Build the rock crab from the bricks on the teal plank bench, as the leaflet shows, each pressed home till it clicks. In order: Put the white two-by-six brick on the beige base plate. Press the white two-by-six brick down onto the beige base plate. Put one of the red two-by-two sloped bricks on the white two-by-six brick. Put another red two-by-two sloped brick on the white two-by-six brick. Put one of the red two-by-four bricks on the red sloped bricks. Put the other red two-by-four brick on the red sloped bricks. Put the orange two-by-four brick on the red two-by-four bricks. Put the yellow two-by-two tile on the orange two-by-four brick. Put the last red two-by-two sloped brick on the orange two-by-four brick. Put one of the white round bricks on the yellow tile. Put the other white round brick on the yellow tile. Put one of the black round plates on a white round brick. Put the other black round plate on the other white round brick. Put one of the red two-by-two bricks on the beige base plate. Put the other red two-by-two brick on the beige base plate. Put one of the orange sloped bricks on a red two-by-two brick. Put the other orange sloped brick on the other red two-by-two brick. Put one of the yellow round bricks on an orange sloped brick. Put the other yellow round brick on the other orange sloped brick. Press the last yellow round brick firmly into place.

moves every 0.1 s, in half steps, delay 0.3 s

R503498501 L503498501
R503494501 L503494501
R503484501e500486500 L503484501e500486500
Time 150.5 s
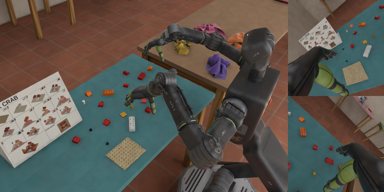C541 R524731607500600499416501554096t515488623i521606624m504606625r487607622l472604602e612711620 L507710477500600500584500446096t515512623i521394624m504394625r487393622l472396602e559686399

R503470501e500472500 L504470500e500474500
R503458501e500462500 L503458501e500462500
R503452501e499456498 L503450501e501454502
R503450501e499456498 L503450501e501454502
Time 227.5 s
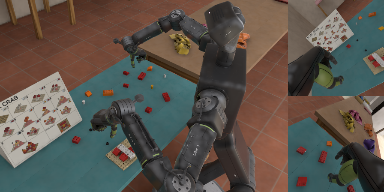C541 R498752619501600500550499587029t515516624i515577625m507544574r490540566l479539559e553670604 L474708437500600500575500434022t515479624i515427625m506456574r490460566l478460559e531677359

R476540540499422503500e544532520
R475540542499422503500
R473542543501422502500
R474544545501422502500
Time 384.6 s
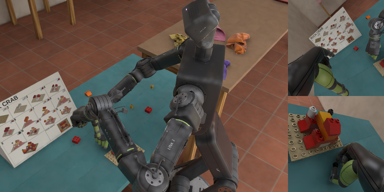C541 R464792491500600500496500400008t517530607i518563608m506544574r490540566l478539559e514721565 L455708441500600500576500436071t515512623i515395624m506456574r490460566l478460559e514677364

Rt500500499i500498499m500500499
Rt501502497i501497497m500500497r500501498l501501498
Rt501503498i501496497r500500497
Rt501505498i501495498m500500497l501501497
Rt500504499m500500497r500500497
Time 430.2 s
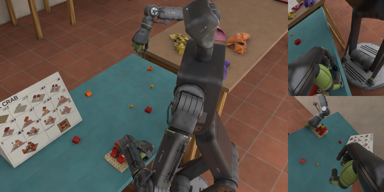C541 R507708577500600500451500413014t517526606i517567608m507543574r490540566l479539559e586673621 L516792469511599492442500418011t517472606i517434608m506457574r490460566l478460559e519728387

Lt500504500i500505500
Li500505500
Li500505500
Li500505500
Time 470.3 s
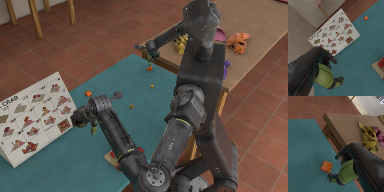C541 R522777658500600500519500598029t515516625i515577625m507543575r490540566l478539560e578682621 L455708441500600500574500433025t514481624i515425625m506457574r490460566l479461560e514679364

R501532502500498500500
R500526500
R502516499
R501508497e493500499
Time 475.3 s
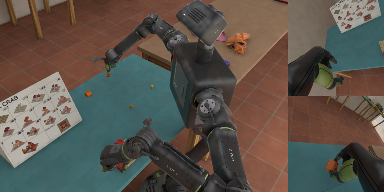C541 R454774622500600500475500597015t515527625i515567625m507545563r490542556l478542551e522681612 L484708397500600500596500470025t514481624i515425625m506457574r490460566l479461560e571679351

R518480412500526500500
R521484388500536500500
R522488378500542500500
R524490373500546500500
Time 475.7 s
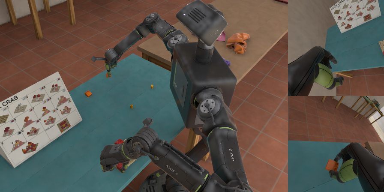C541 R456769611500600500486500599015t515527625i515567625m507545563r490542556l478542551e520681612 L484708397500600500596500470025t514481624i515425625m506457574r490460566l479461560e571679351

R526490372499550498500
R526490372499554498500e429532446
R524490373499558498500e428528438
R524490373499560498500e427516432
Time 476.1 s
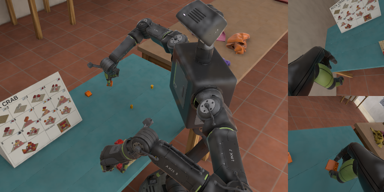C541 R461767584499600500520500598015t515527625i515567625m507545563r490542556l478542551e508687604 L484708397500600500596500470025t514481624i515425625m506457574r490460566l479461560e571679351

R526490372497560499500e427498428
R527490374497562499500e431484428
R525490374499564498500e443494428
R525488374499564498500e456510433
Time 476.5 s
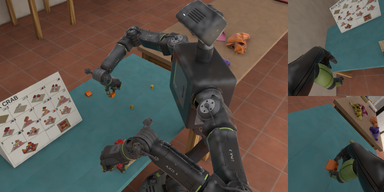C541 R465765559500600500555500583015t515527625i515567625m507545563r490542556l478542551e496691594 L484708397500600500596500470025t514481624i515425625m506457574r490460566l479461560e571679351

R525488374497564499500
R525490374497564499500
R525490374497564499500
R525490374496564500500
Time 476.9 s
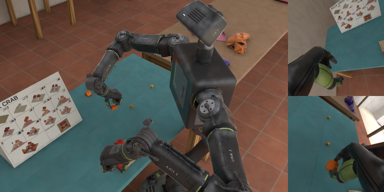C541 R471763532500600500587500549015t515527625i515567625m507545563r490542556l478542551e484690579 L484708396500600500596500470025t514481624i515425625m506457574r490460566l479461560e571678351

R524490373496562500500
R526490372497560499500
R526490372497558499500
R525492374496554502500
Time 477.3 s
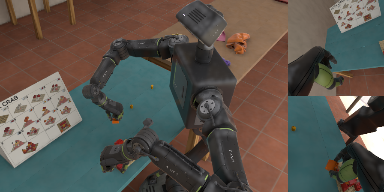C541 R475761505500600500600500504015t515527625i515567625m507545563r490542556l478542551e479695568 L484708396500600500596500470025t514481624i515425625m506457574r490460566l479461560e571678351

R525494374496552502500
R525506374496550500500
R523520384496546500500
R517546415498538501500
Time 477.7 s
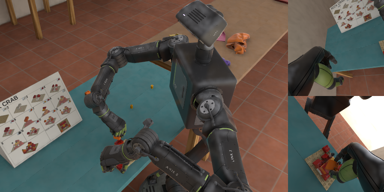C541 R481759477499600500593501464015t515527625i515567625m507545563r490542556l478542551e477699555 L484708396500600500596500470025t514481624i515425625m506457574r490460566l479461560e571678351

R511564447498530501500
R506564477496518502500
R503548496
R501526502498502501500
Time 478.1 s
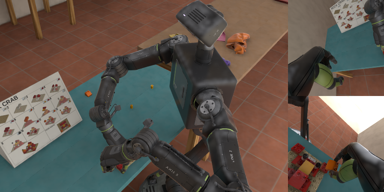C541 R485766455499600500578501437015t515527625i515567625m507545563r490542556l478542551e477704541 L484708396500600500596500470025t514481624i515425625m506457574r490460566l479461560e571679351

R501506502
hold
hold
hold
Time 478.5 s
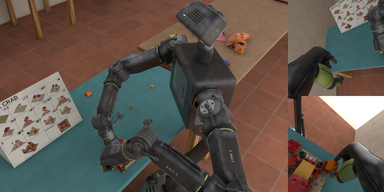C541 R485775453499600499574500433015t515527625i515567625m507545563r490542556l478542551e479709539 L484708397500600500595500470025t514481624i515425625m506457574r490460566l479461560e571679351

hold
R502498504
R502500504
R502500504
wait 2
R504502503501500497500
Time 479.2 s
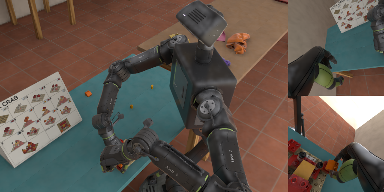C541 R485775453499600499574500433015t515527625i515567625m507545563r490542556l478542551e479710540 L484708396500600500596500470025t514481624i515425625m506457574r490460566l479461560e571679351

R504508503502498495500
R504510503
R501510502
R501508502
R501506502
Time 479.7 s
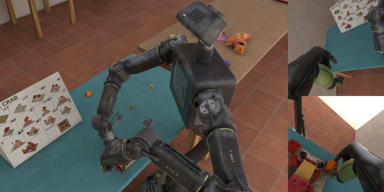C541 R485777454501600500575499433015t515527625i515567625m507545563r490542556l478542551e480711539 L484708396500600500596500470025t514481624i515425625m506457574r490460566l479461560e571679351

hold
hold
R502502504t502520494i503480494r500501500
R502508504t503522493i504478493
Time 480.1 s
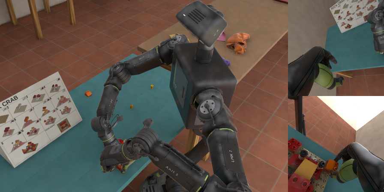C541 R485778453501600499575499434015t515527625i515567625m507545563r490542556l478542551e480711538 L484708396500600500596500470025t514481624i515425625m506457574r490460566l479461560e571679351

R502514504
R502516504t502522493
R503514505
R503514505
R503514505502500499500
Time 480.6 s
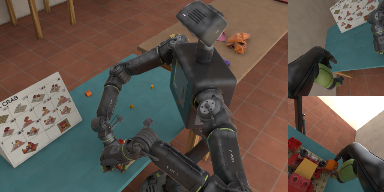C541 R485779453501600499575499433014t516527624i516567625m507545563r490543556l478542551e481712538 L485708396500600500596500470025t514481624i515425625m506457574r490460566l479461560e571679351

hold
hold
R501498502500500500500t501511497i501489497
Rt499500500i500499500
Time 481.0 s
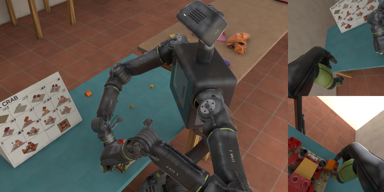C541 R485780453501600499574498433014t516527624i516567625m507545563r490543556l478542551e481712538 L485708396500600500596500470025t514481624i515425625m506457574r490460566l479461560e571679351

Rt500498500i500502500
Rt500496500i500504500
Rt500493500i500507500m500499503r500499502l500499501
Rm500499506r500500504l501497503
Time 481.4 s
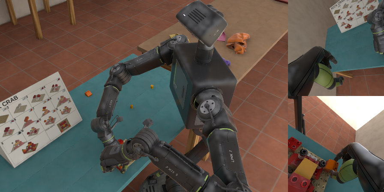C541 R485779453502600499574498433017t516525625i516569626m507545563r490543556l478542551e480712538 L484708396500600500596500470025t514481624i515425625m506457574r490460566l479461560e571679351

Rt500496500i500503500r500499504l500499504
R503494501t499496500i499503500m499500506r500498506l500499503
R503480501m499500506r500498505l500501504
R502462504t500498500r500499504l501499504
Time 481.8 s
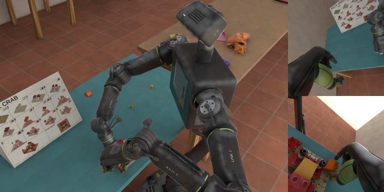C541 R485780453501600499574498433025t515519625i516575626m507544567r490542559l478540553e481712538 L484708396500600500596500470025t514481624i515425625m506457574r490460566l479461560e571679351

R499438507500506500500l501499504
R493422517500512500500r500500502
R481428546500516500500
R468446577500522500500
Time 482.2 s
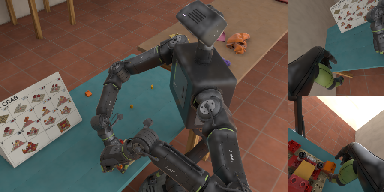C541 R485774453501600499574498433029t515516625i515578626m506543573r490540565l479539558e480710539 L484708396500600500596500470025t514481624i515425625m506457574r490460566l479461560e571679351

R459472600500528500500
R455492609500530500500
R454508612500532500500
R451514611500536500500
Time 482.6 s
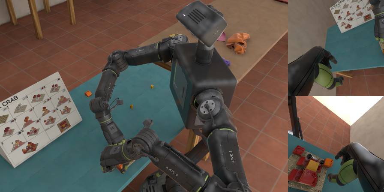C541 R480761465501600499563499423029t515516624i515578626m506543574r490540566l479539559e477702552 L484708396500600500596500470025t514481624i515425625m506457574r490460566l479461560e571679351

R451514611500538500500
R451514611500538500500
R452516612500538500500
R451516611500540500500
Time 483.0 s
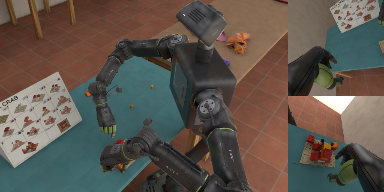C541 R469762490500600499541499409029t515516624i515578626m506543574r490540566l479539559e485700575 L484708397500600500595500470025t514481624i515425625m506457574r490460566l479461560e571678351

R453516610502540499500
R452514612502542499500
R453514610500540500500
R451514611501540502500
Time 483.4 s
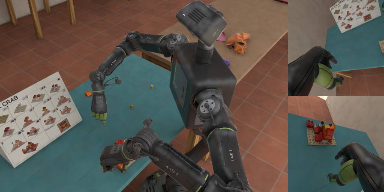C541 R458766514500600499512499401029t515516624i515578626m506543574r490540566l479539559e496697592 L484708397500600500596500470025t514481624i515425625m506457574r490460566l479461560e571678351

R451514611501540502500
R453514610501538502500
R453516610500536500500
R451514611500534500500
